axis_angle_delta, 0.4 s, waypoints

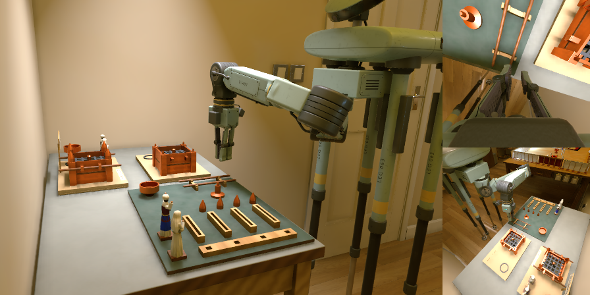R 553 -100 94, 0 0 -100, 31 -95 0, 19. Base. Camera 1008 834 383, -42 -87 -25, -90 43 3

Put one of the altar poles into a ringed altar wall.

position: -1.3 1.5 -4.1; rotation: 0.01 0.00 -1.00 19.1
